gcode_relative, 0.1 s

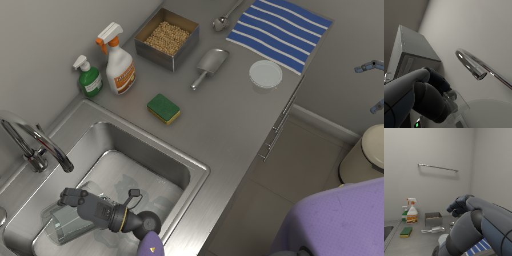R 423 -86 1240, 23 71 -66, 91 8 41, 83, tips 17 -11 104, 26 92 107, 7 92 107. L 363 671 1117, 39 87 -30, -10 -28 -95, 1, tips 18 -28 105, 26 -45 106, 7 -45 106. Camera 1 451 1998, 48 -12 -87, -23 -97 0

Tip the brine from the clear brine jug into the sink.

T2 G91 G1 X1.7 Y-6.7 Z1.7 A3.0 B0.6 C0.0 S0.0
